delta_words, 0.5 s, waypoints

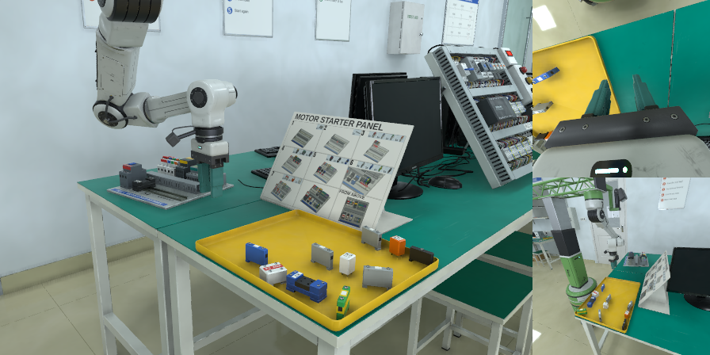R -134 298 982, 0 100 0, -63 0 78, 41. Base. Camera 418, 0 26 96, 100 0 0

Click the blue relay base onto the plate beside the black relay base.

R right 90 down 16 near 119 cw 34 B500500500
